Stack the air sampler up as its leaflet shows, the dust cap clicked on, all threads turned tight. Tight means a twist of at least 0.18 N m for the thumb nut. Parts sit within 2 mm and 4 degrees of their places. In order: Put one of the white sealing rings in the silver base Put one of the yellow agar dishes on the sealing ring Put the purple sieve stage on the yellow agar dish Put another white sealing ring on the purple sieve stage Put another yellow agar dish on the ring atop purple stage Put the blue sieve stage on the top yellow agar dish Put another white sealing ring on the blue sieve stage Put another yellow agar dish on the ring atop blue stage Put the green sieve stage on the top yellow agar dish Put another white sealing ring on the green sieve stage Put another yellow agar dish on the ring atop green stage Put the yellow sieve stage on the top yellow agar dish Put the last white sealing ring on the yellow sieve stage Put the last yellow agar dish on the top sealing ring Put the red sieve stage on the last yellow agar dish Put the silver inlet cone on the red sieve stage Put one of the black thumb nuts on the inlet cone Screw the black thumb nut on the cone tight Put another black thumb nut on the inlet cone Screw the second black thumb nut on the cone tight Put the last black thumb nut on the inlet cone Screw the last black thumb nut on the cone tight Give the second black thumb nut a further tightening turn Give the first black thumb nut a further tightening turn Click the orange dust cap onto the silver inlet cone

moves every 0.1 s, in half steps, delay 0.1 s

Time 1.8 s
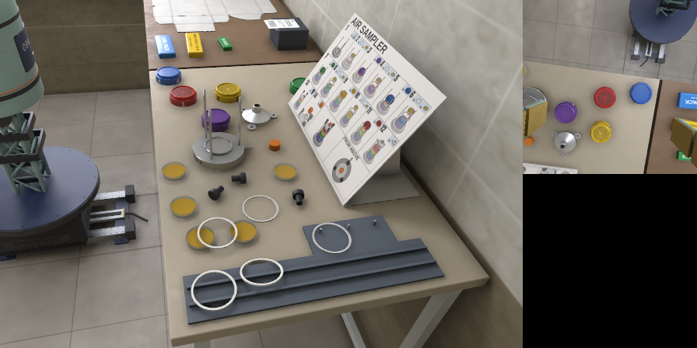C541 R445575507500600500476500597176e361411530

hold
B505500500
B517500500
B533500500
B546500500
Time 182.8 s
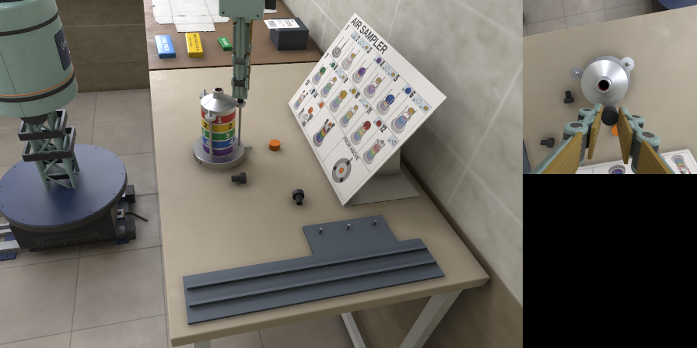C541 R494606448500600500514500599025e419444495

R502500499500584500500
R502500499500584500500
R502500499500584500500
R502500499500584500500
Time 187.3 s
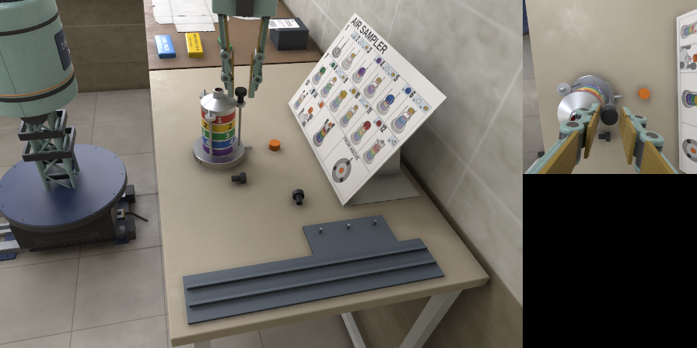C541 R495606448500600500599500511032e419444495

R500500500500416500500
R500500500500416500500
R500500500500416500500
R500500500500416500500
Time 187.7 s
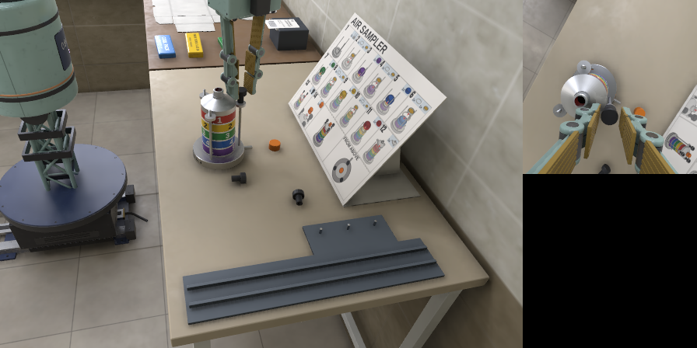C541 R495606448500600500571500571032e419444495

R500500500500416500500
R500500500500416500500
R500500500500418500500
R500500500500418500500
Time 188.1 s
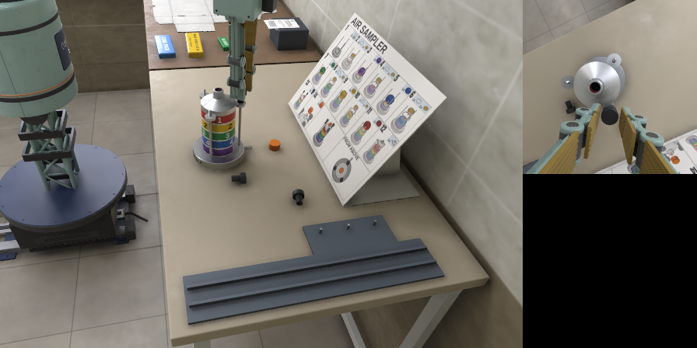C541 R495606448500600500517500598032e419444495

R500500500500416500500
R500500500500416500500
R500500500500416500500
R500500500500416500500
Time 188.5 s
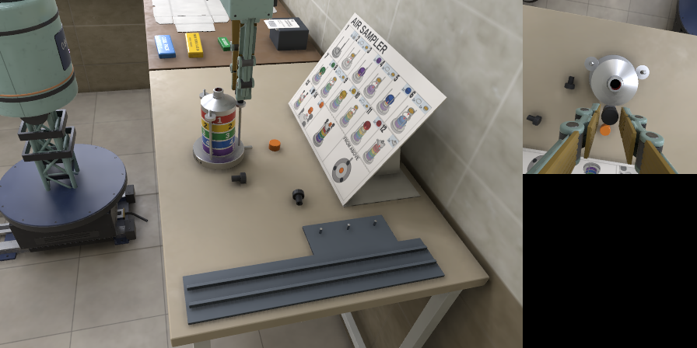C541 R495606448500600500459500591032e419444495

R500500500500416500500
R500500500500418500500
R500500500500418500500
R500500500500416500500
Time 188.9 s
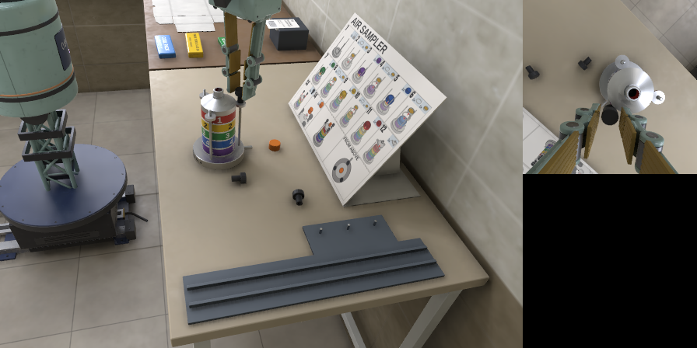C541 R495606448500600500418500558032e419444495

R500500500500416500500
R500500500499416498500
R500500500499416498500
R500498500500416500500
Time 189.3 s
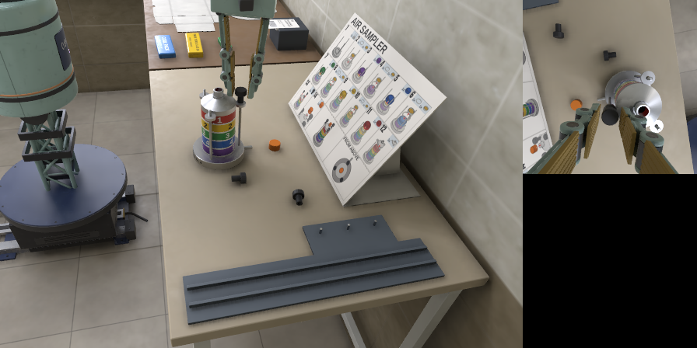C541 R495606448500600500400500501032e419444495

R500500500500416500500
R500500500500418500500
R500500500500420500489
R500500500500446500500
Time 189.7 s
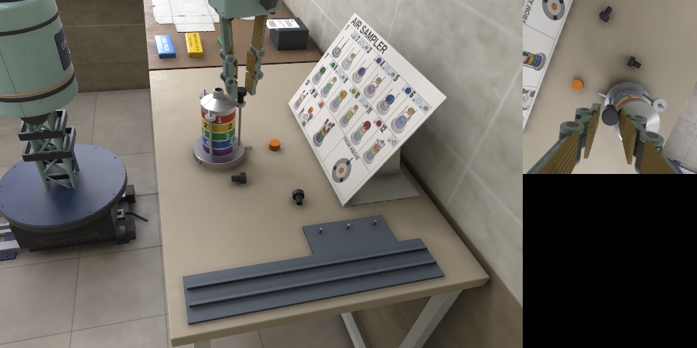C541 R495606448500600500421500439032e419444495

R500500500500478500500
hold
R500500500500504500500
R500500500500532500496
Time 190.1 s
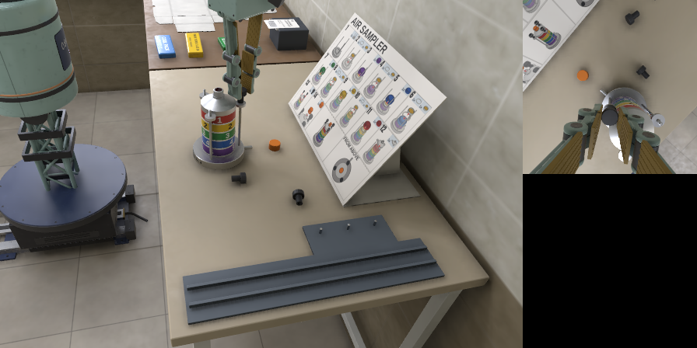C541 R495606448500600500433500426025e419444495

R500500500500564500500
R500500500500580500500
R500500500500584500500
R500500500500584500500
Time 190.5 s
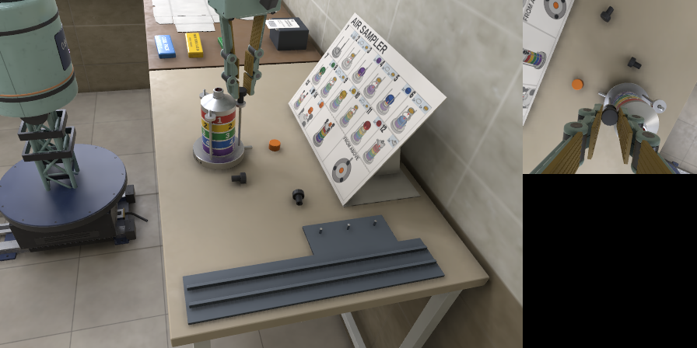C541 R495606448500600500411500455025e419444495

R500500500500584500500
R501500502500584500500
R500500500500584500500
R500500500500582500500
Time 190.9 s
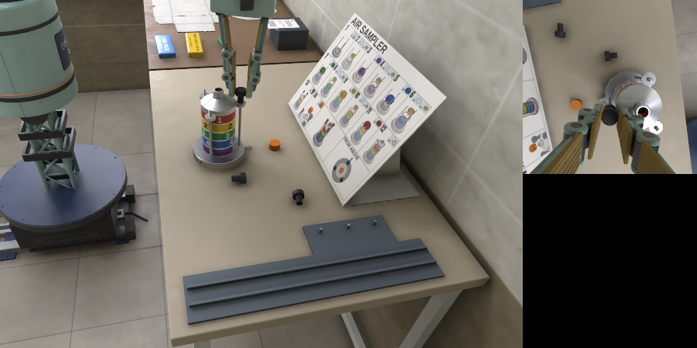C541 R494606448500600500401500514025e419444495

R500500500500582500500
R500500500500584500500
R500500500500584500500
R500500500500584500500
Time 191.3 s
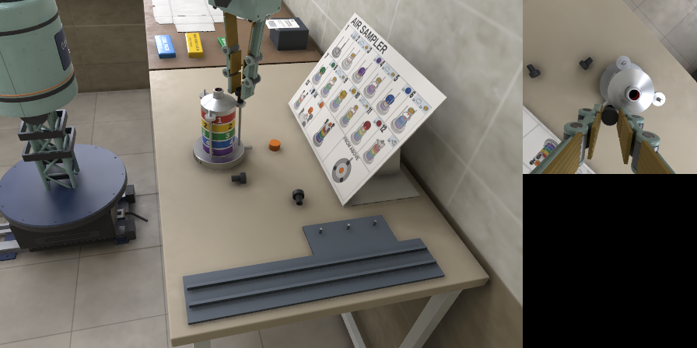C541 R494606448500600500432500573025e419444495

R502500499500584500500
R502500499500584500500
R502500499500584500500
R500500500500584500500
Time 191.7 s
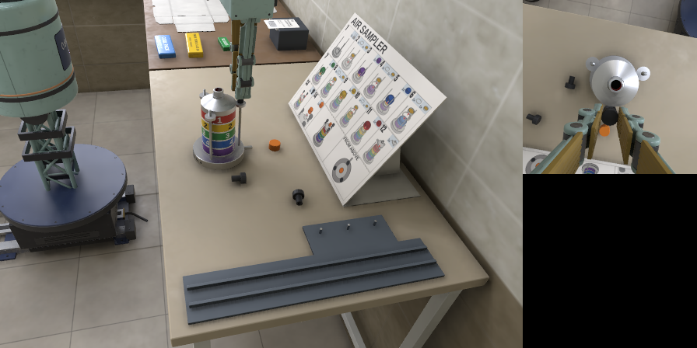C541 R494606448500600500485500599025e419444495

R500500500500584500500
R500500500500584500500
R502500499500584500500
R502500499500584500500
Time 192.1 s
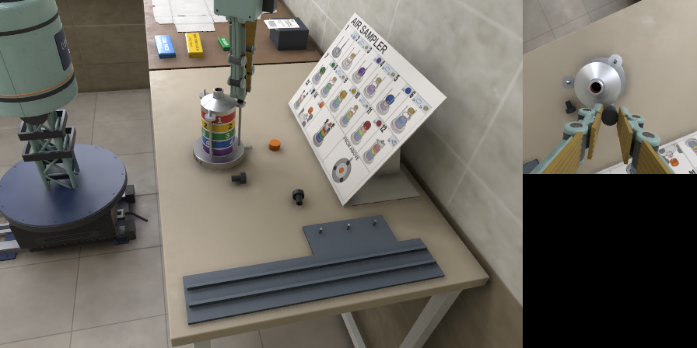C541 R494606448500600500544500590025e419444495

R502500499499582498500
R500500500499584498500
R500500500500584500500
R502500499500584500500
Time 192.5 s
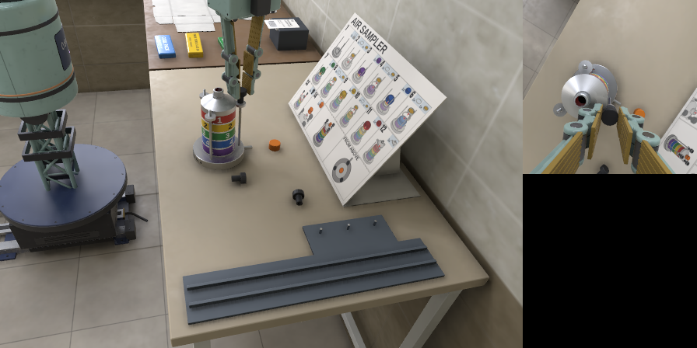C541 R494606448500600500583500555025e419444495

R502500499500582500500
R500500500500584500500
R500500500500584500500
R500500500500584500500
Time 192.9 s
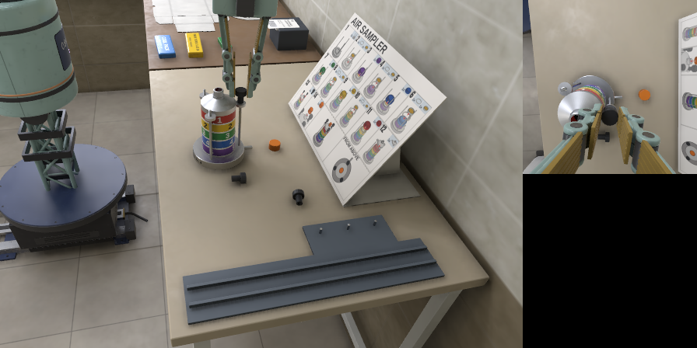C541 R494606448500600500600500491025e419444495

R500500500500584500500
R500500500500584500500
R500500500500584500500
R500500500500584500500
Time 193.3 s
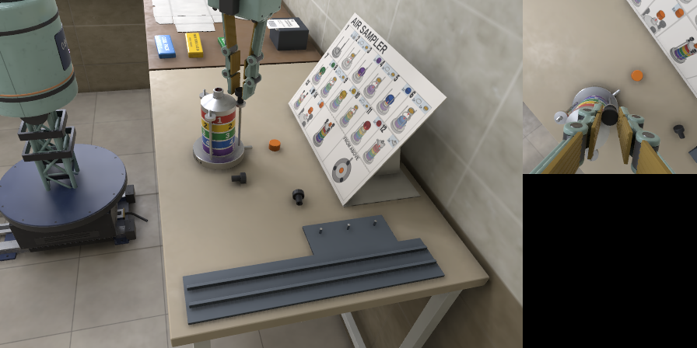C541 R495606448500600500581500442025e419444495

R500500500500584500500
R500500500500584500500
R500500500500582500500
R500500500500582500500
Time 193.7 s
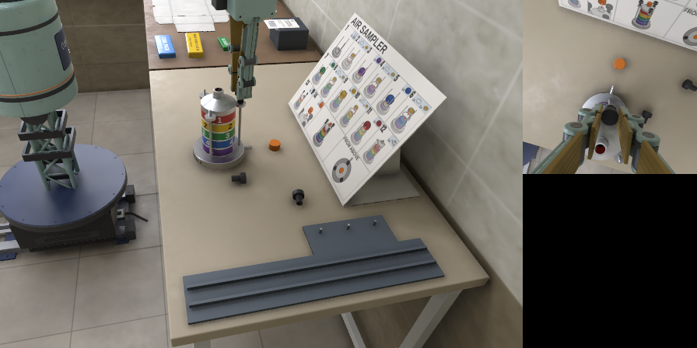C541 R495606448500600500527500404025e419444495

R500500500500584500500
R500500500500584500500
R500500500500560500500
R500500500500528500500
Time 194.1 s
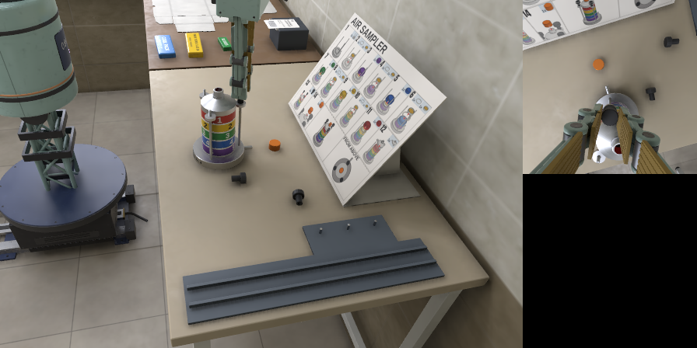C541 R495606448500600500475500403025e419444495

hold
hold
R500500500500498500510
R500500500500498500507
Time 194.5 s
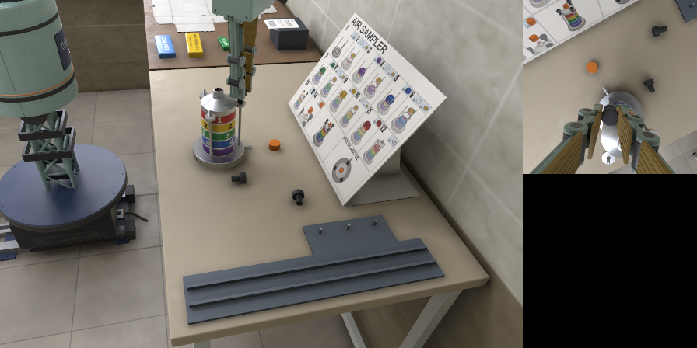C541 R495606448500600500463500407025e419444495

hold
hold
hold
R500500500500476500500
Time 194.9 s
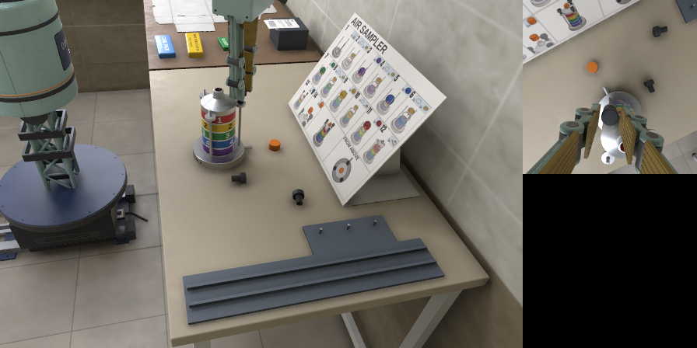C541 R495606448500600500464500407032e419444495

R500500500500444500500
R500500500500422500500
R500500500500416500500
R500500500500416500500
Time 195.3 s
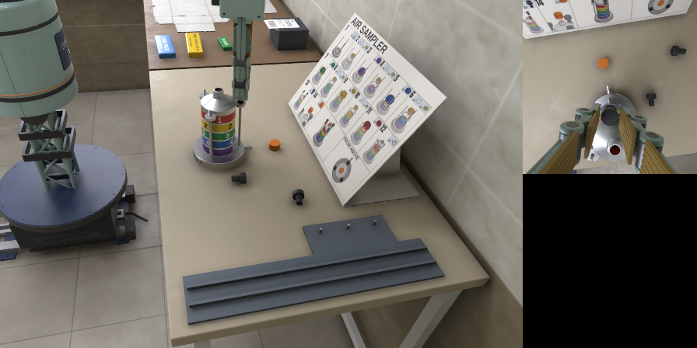C541 R495606448500600500511500401032e419444495

R500500500500416500500
R500500500500416500500
R500500500500416500500
R500500500500416500500
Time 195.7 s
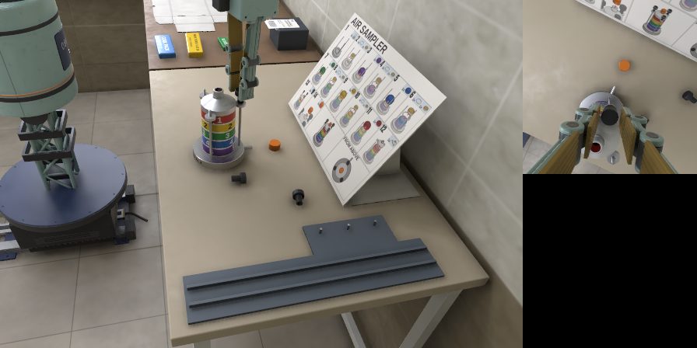C541 R495606448500600500560500420032e419444495

R500500500500418500500
R500500500500416500500
R500500500500416500500
R500500500500416500500
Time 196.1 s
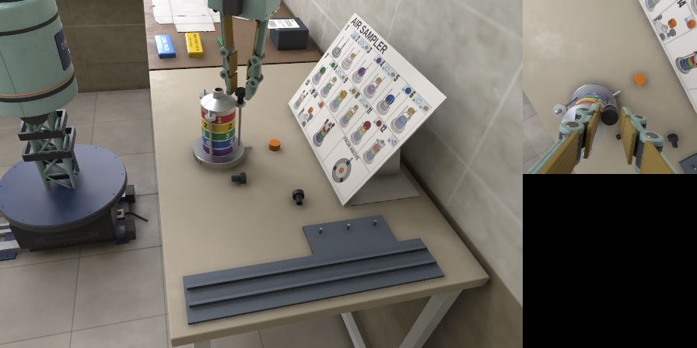C541 R495606448500600500597500475032e419444495

R500500500500416500500
R500500500500416500500
R500500500500418500500
R500500500500418500500
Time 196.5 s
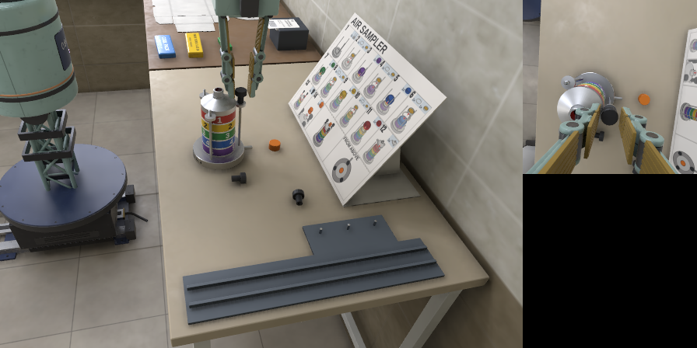C541 R495606448500600500594500534032e419444495

R500500500500416500500
R500500500500416500500
R500500500500416500500
R500500500500416500500
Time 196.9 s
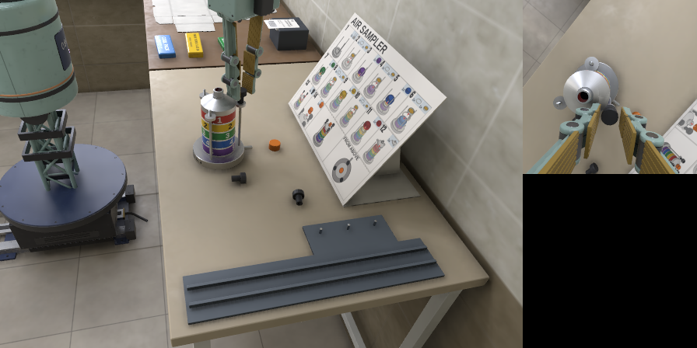C541 R495606448500600500558500582032e419444495

R500500500500418500500
R500500500500418500500
R500500500500416500500
R500500500500416500500
